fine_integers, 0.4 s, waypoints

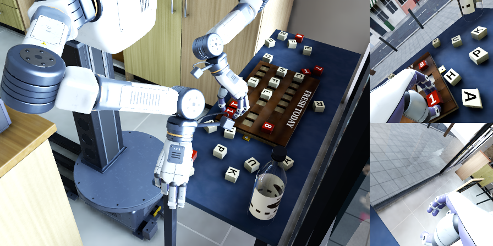R 505 -357 851, 1 -1 -100, 34 -94 1, 42, tips 15 18 124, 24 75 126, 6 75 125, -10 41 66, -21 39 60. L 457 30 794, 1 -2 -100, -100 -2 -1, 26, tips 16 -26 124, 24 -67 126, 6 -67 125, -10 -43 56, -22 -41 51. Base. Camera 767 -810 1588, -35 63 -69, 86 51 3
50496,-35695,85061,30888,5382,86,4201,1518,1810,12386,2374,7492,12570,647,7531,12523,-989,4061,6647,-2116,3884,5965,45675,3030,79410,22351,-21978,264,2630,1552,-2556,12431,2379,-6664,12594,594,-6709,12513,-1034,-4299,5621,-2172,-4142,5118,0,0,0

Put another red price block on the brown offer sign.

50515,-35698,85062,30999,5193,99,4282,1525,1803,12387,2378,7534,12478,640,7611,12527,-992,4067,6648,-2091,3878,5967,45697,3028,79392,22350,-21970,286,3088,1541,-2228,12445,2400,-6983,12598,586,-7023,12521,-1049,-4330,5604,-2127,-4137,5116,-39,-2,-1
